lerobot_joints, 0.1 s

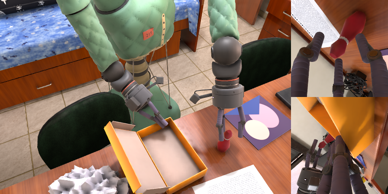R joints 36 27 46 92 138 50 -102, 570 -319 54, 87 16 -46, -45 -9 -89, 2. L joints -25 80 4 49 -32 25 106, 740 -216 90, 47 -27 -84, -72 42 -55, 54. Torso joints 251. Camera 872 -630 682, -52 41 -75, 65 76 -3
{"right_j1.pos": 36.2, "right_j2.pos": 27.3, "right_j3.pos": 46.0, "right_j4.pos": 91.9, "right_j5.pos": 138.0, "right_j6.pos": 49.6, "right_j7.pos": -101.8, "right_grip.pos": 2, "left_j1.pos": -25.3, "left_j2.pos": 80.1, "left_j3.pos": 3.8, "left_j4.pos": 48.7, "left_j5.pos": -32.0, "left_j6.pos": 25.5, "left_j7.pos": 106.3, "left_grip.pos": 53, "t1.pos": 251.1}

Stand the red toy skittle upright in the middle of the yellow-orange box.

{"right_j1.pos": 36.2, "right_j2.pos": 27.4, "right_j3.pos": 46.1, "right_j4.pos": 91.9, "right_j5.pos": 137.9, "right_j6.pos": 49.5, "right_j7.pos": -102.0, "right_grip.pos": 0, "left_j1.pos": -25.3, "left_j2.pos": 80.1, "left_j3.pos": 3.8, "left_j4.pos": 48.7, "left_j5.pos": -31.9, "left_j6.pos": 25.6, "left_j7.pos": 106.2, "left_grip.pos": 22, "t1.pos": 251.0}
